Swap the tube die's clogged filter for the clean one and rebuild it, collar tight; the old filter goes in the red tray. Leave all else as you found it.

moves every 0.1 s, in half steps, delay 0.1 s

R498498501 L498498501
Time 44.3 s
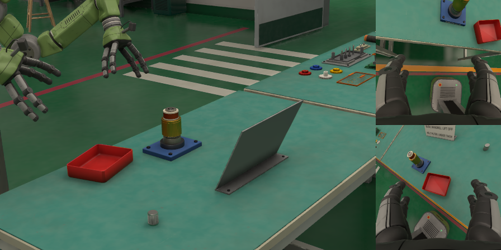C520 R417608614568571520495532405126t518426647i518574647m482574647r482426647e327593655 L453629733527584453440477424126t518574647i518426647m482426647r482574647e369614753

B503500501
B512501503
B524502506
B535504509
B544505512
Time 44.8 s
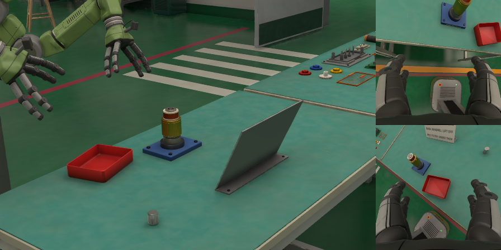C520 R422607613568570520496531405126t518426647i518574647m482574647r482426647e331593652 L457628731528584453441477423126t518574647i518426647m482426647r482574647e373614751

B551506514
B555506514
B555506514
B552505514
B547505513
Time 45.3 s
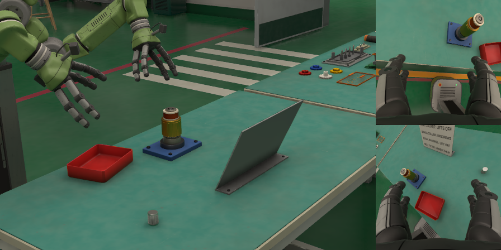C520 R451609601566571524500532405126t518426647i518574647m482574647r482426647e356593638 L480629721530584455445477420126t518574647i518426647m482426647r482574647e393614738

B539504510
B529503507
L495498504 B517501505
hold
hold
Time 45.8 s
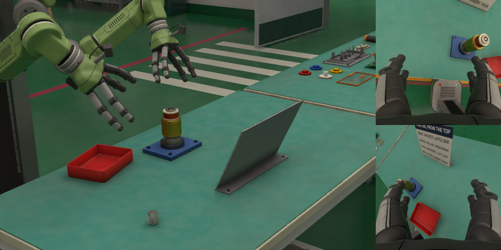C520 R468609595565571526503532405126t518426647i518574647m482574647r482426647e373593629 L493629716531584456447477418126t518574647i518426647m482426647r482574647e407614730

hold
hold
hold
hold
hold
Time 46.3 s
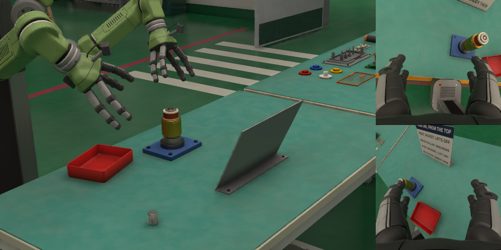C520 R467608596566571526503532405126t518426647i518574647m482574647r482426647e374593628 L492629717531584456447477418126t518574647i518426647m482426647r482574647e407614730

hold
hold
hold
R502502514498500501500t500502500i500499500m500499500r500501500 L506498500502498499500t500498500i500502500m500502500r500498500
R510508530496500499500t500507500i500493500m500493500r500507500 L520498498504496499500t500493500i500507500m500507500r500493500
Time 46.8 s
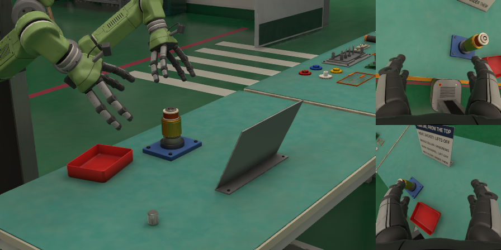C520 R467608596566571526503532405126t518426647i518574647m482574647r482426647e374593628 L492629717531584456447477418126t518574647i518426647m482426647r482574647e407614730

R519516559492498501500t500512500i500488500m500488500r500512500 L538496494506492498500t500488500i500512500m500512500r500488500
R526520580490496501500t500511500i500489500m500489500r500511500 L550496492508488498500t500489500i500511500m500511500r500489500
R529522594487496500500t500508499i500490499m500490499r500510499 L559494493508484498500t500492500i500511500m500511500r500489500
R531524599487498500500t500506500i500489500m500489500r500511500 L561492493510484497500t500494500i500511500m500511500r500489500
R531526599487498500500t500505500i500489500m500489500r500511500 L563492492510484497500t500495500i500511500m500511500r500489500
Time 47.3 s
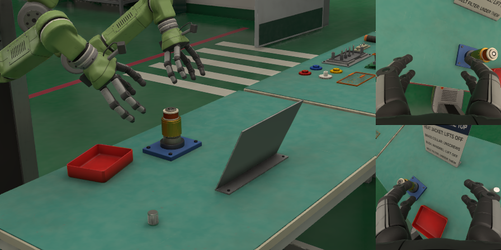C520 R473613614565573521505523403101t518441647i518558647m482558647r482442647e372596636 L505628715536586464455483412101t518559647i518442647m482442647r482558647e415614731

R531526599488496502500t500506500i500488500m500488500r500512500 L562492490509484495500t500495500i500511500m500511500r500489500
R530528599488496502500t500507500i500489500m500489500r500511500 L562492490509484495500t500493500i500511500m500511500r500489500
R531528599488496502500t500508500i500489500m500489500r500511500 L562492490511484494500t500492500i500511500m500511500r500489500
R532526599487496500500t500508500i500490500m500490500r500510500 L562492490511484494500t500491500i500505500m500505500r500495500
R531524599487496500500t500509500i500495500m500495500r500505500 L562494490509484495500t500491500i500504500m500504500r500496500
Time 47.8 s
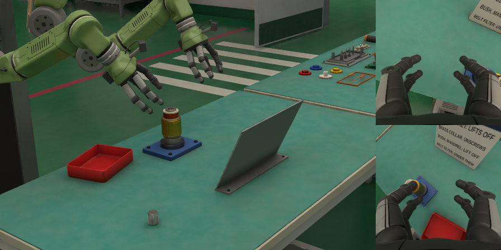C520 R482620639563576514507512401073t518452647i518541647m482541647r482459647e372600645 L522627713543588478467492406074t518549647i518459647m482459647r482541647e428613730

R531524599488496502500t500509500i500496500m500496500r500504500 L562494490508484493500t500491500
R529524596488496502500t500509500e528508527 L560492491508484493500t500495499i500514498m500514498r500486498e525494492
R526522584490496501500t500506500i500486498m500486498r500514498e518506517 L552494491509486495500t500499500i500501500m500501500r500499500e539490485
R521518569492496501500t500501500i500499500m500499500r500501500e524504522 L542492493507490496500t500499500e527494491
R512508542t500501500e516500511 L526494496503494497500e523498493
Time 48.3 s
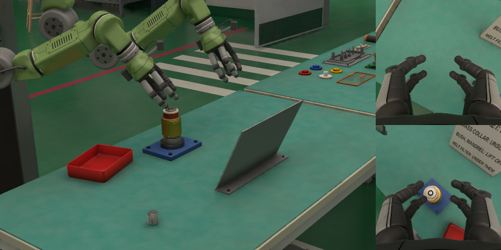C520 R490627663561579508510502401051t518464647i518530646m482530646r482470646e377601652 L537626711548587491480500402058t518540647i518466646m482466646r482534646e440610726

R503502522e509500508 L510496497501496497500e510498497
R496500508500500500500r500497500 Le504500499
R496498501
hold
L498498501
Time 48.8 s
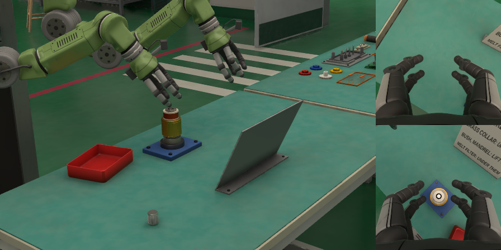C520 R491628667561579507511500401055t518464647i518535647m482535647r482465647e380601655 L540625711550587493482502402061t518539647i518462647m482462647r482538647e443609725

hold
hold
L496496499
R496498499
hold
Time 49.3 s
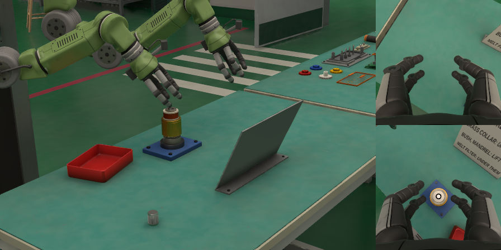C520 R492628667561579507511500401055t518464647i518535647m482535647r482464647e380601654 L540625711550587493482502402061t518539647i518462647m482462647r482538647e443609725

R496498499
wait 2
R500506500
R502516499
R504528501
R506534500t500503500i500497500m500497500r500503500
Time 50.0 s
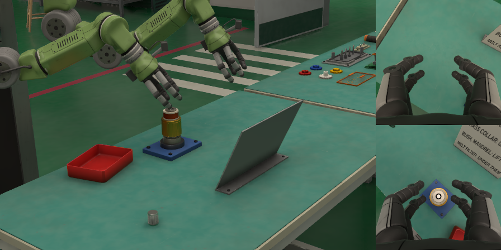C520 R492630667561579507511500401055t518464647i518535647m482535647r482464647e380602654 L540625711550587493482502402061t518539647i518462647m482462647r482538647e443609725

R504532501t500509500i500491500m500491500r500508500
R502526499t500504499i500494499m500494499r500505499
R498516501t500515496i500478494m500478494r500522494
R497508499t500504500i500497500m500497500r500503500
Rt500500501i500501501
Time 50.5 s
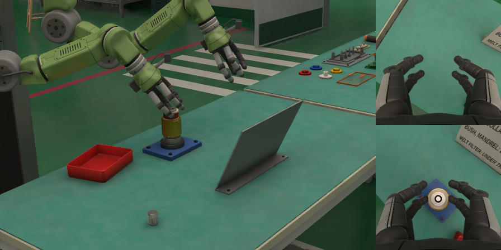C520 R493637667561579507511500401036t518473645i518525645m482527646r482472646e380604654 L540625711550587493482502402061t518539647i518462647m482462647r482538647e443609725

Rt500507498i500489497m500481495r500518495
Rt500519492i500472487m500467486r500533487
Ri500473488m500467486r500533487
R498500501t500491504i500515505m500499501r500503501
Rm500499501
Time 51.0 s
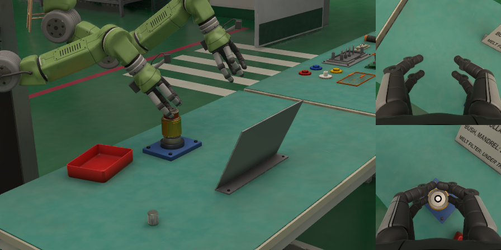C520 R493637667561579507511500401000t518490640i518502637m482526646r482473646e380604654 L540625711550587493482502402061t518539647i518462647m482462647r482538647e443609725

Rm500498501r500504501
R497496499r500506500
R497488499m500495500
R497474499t500499500m500495499r500507499
R498460501m500494499
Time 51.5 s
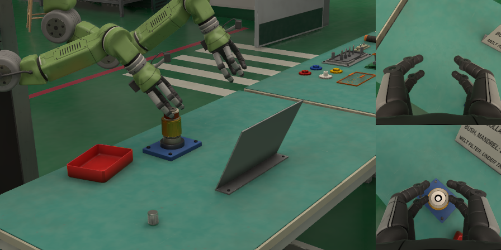C520 R493637667561579507511500401033t518476647i518525646m482528648r482472648e380604654 L540625711550587493482502402061t518539647i518462647m482462647r482538647e443609725

R498456501m500493498r500508498
R498462501
R498476501m500492498r500509498
hold
R497496499m500491497
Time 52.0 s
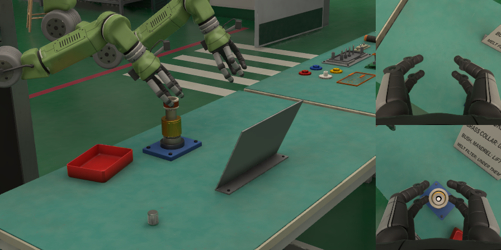C520 R493628667561579507511500401034t518475647i518525646m482528647r482473647e381601655 L540625711550587493482502402061t518539647i518462647m482462647r482538647e443609725

Rr500510497
Rm500490497
R496498501r500511497
Rm500489497
Rm500488497r500511497
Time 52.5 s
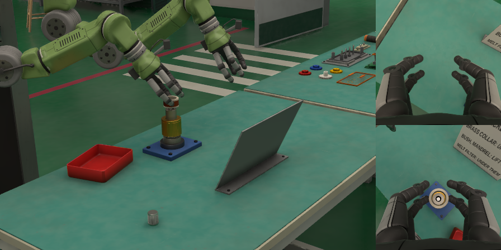C520 R493628667561579507511500401034t518475647i518525646m482528647r482473647e381601655 L540625711550587493482502402061t518539647i518462647m482462647r482538647e443609725

R497498499
R494494489500502500500m500487497r500512496
R489490474500506500500
R481496454499510498500m500486497
R474508433500514500500r500513497
R469526418500518500500m500485496
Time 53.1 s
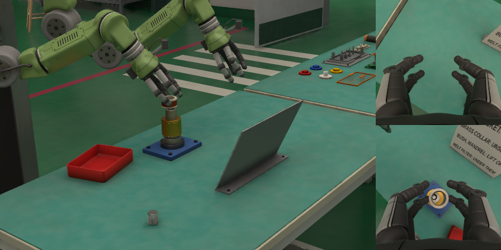C520 R492627662562579505507500400034t518475647i518525646m482527647r482473647e380601653 L540625711550587493482502402061t518539647i518462647m482462647r482538647e443609725

R466544410500520500500
R466558408498520501500m500485496r500514496
R468560408498520501500m500484496r500515496
R468560409499520498500
R466560410499522498500m500484496r500516496
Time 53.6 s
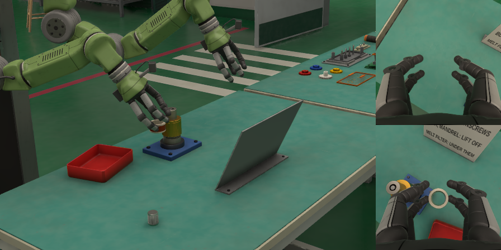C520 R484638640561579494491500400034t518475647i518525646m482527647r482473647e371606649 L540625711550587493482502402061t518539647i518462647m482462647r482538647e443609725

R466558410500522500500
R467556412498520501500m500483495r500517495
R471554423498516501500
R478548440499514498500m500482495r500518495
R485540461499510498500
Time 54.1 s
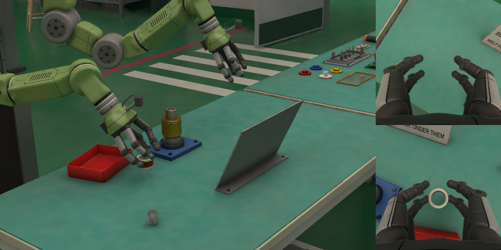C520 R476654617559579484474500403034t518475647i518525646m482527647r482473647e365610647 L540625711550587493482502402061t518539647i518462647m482462647r482538647e443609725

R492532482t500498500i500502500m500484495r500516495
R496520495t500492500i500508500m500490496r500510496
R498512501t500487500i500513500m500497497r500503497
Rt500484500i500517500m500505499r500495499
Rt500486500i500515500m500511500r500489500
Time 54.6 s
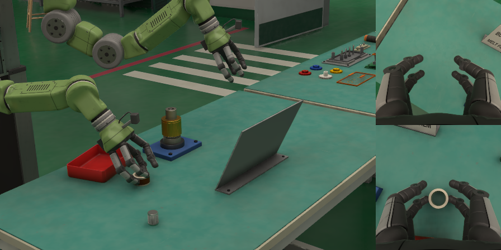C520 R475661612559578481470500405048t518468647i518532646m482527646r482472646e364612646 L540625711550587493482502402061t518539647i518462647m482462647r482538647e443609725

Rt500491500m500514500r500486500
Rm500514501r500486501
Rm500510501r500490501
R496498499 L496498499
R496488499 L486498490501504504500
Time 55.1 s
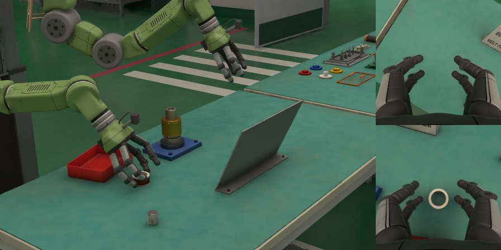C520 R475661612559578481470500405076t518454647i518546646m482544647r482456646e364612647 L540625711550587493482502402061t518539647i518462647m482462647r482538647e443609725

R496476499501500502500 L472500478502508508500
R494466502m500501500 L450504457506512513500
R492464502501500502500 L432506440508516518500
R492474502501500502500 L422508429509520522500
R494486500 L418508424508522525500
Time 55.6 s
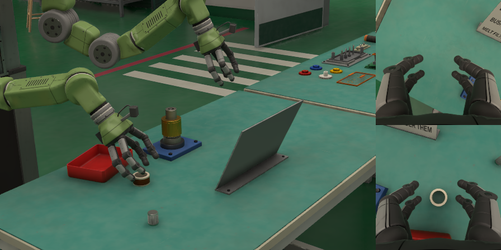C520 R474656612558579481470500405077t518454647i518546646m482546647r482454647e364611647 L531626703542591492474504403061t518539647i518462647m482462647r482538647e440608723

R496494499501500502500 L416510422509524527500
Re504500499 L416510422509524527500e482464478
L416510422511524526500
L416508424511522526500
R496502501 L417510426508522525500
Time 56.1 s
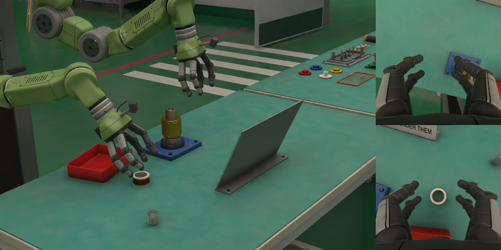C520 R474654612557580482470500405077t518454647i518546646m482546647r482454647e364610646 L510629684520598494455504411061t518539647i518462647m482462647r482538647e435601717

L420508429508522525500
L435508443506518519500
L453504459504512513500
L474502479501506508500
L491498492499502504500
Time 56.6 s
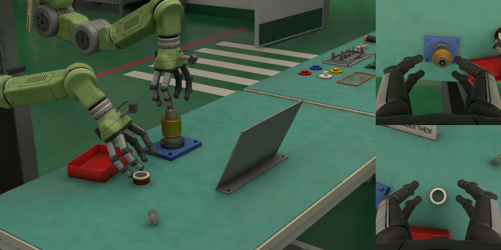C520 R473654612557580482470500405077t518454647i518546646m482546647r482454647e364610646 L491631668502600500440501420061t518539647i518462647m482462647r482538647e433595712

hold
hold
hold
hold
L498504501500506500500
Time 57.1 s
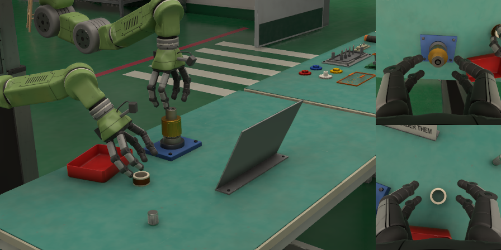C520 R473654612557580482470500405077t518454647i518546646m482546647r482454647e364610647 L491631667500600500439500420061t518539647i518462647m482462647r482538647e433594711

L498510501500512500500
L498518501500522500500
L499524503500530500500
L499532503500532500500
L499538503499530498500t500497500i500503500m500503500r500497500
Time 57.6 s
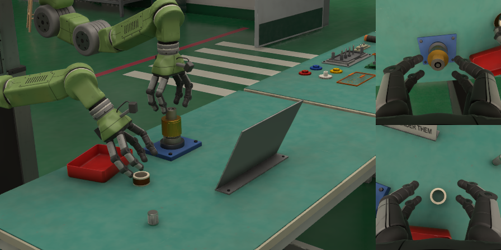C520 R473654612557580482470500405077t518454647i518546646m482546647r482454647e364610646 L491636667500600500427500432061t518539647i518462647m482462647r482538647e433596712

L498542501499522498500t500495500i500505500m500505500r500495500
L498546501500512500500t500495500i500505500m500505500r500495500
L498542501500504500500t500495500i500505500m500505500r500495500
L498534501t500495500i500505500m500505500r500495500
L498518501t500495500i500505500m500505500r500495500
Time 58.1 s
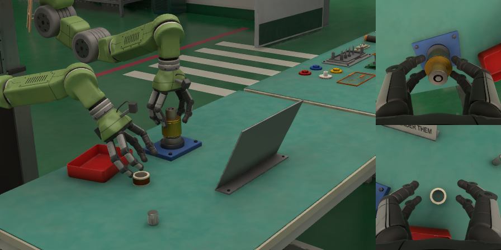C520 R473654612557580482470500405077t518454647i518546646m482546647r482454647e364610646 L491647667500600500418500443049t518532647i518467647m482467647r482533647e432601712

L498508501t500495500i500506500m500506500r500494500
Lt500494500i500506500m500506500r500498500
Lt500499499i500502499m500502499r500498499
Lt500486496i500520494m500521494r500479494
Lt500473489i500538483m500538483r500462483
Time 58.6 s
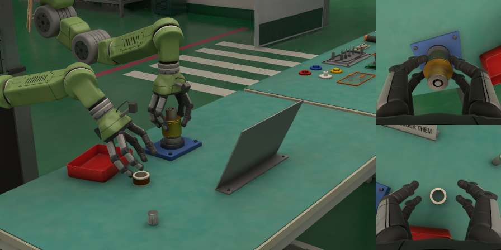C520 R473654612557580482470500405077t518454647i518546646m482546647r482454647e364610646 L491649667500600500418500443041t518528647i518471647m482471647r482529647e431603713

Lt500468486i500544477m500545477r500456478
Lt500466484i500547474m500548474r500453475
Lm500547474r500454475
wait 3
L498498501500488500500
Re502502499 L498498501500470500500e500494500
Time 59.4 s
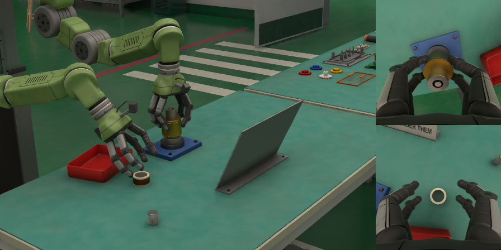C520 R473654612557580482470500405077t518454647i518546646m482546647r482454647e364610646 L491649667500600500418500443035t520525646i518474646m482473646r482526646e431603713

L498498501500442500500
L498498501500412500500
L498498501500392500500
L498498501500386500500
L498498501500384500500
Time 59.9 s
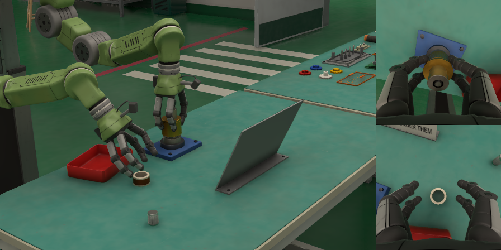C520 R473654612557580482470500405077t518454647i518546646m482546647r482454647e364611646 L491649667500600500471500404035t520525646i518474646m482473646r482526646e431604713

L498498501500386500500
L498498501500386500500
L498498501500386500500
Re502502499 L498498501500386500500e501504497
L498498501502388499500
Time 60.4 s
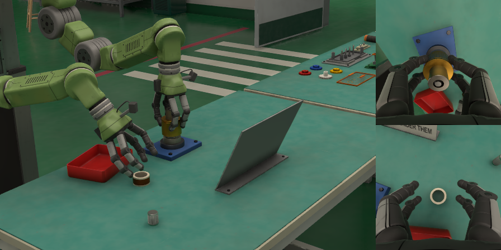C520 R473654612557580482470500405077t518454647i518546646m482546647r482454647e364611646 L491649667500600500566500425035t520525646i518474646m482473646r482526646e432609712

L498498501502386499500
L497498499500386500500
L497498499500386500500
L497498499500386500500
L497498499500388500500
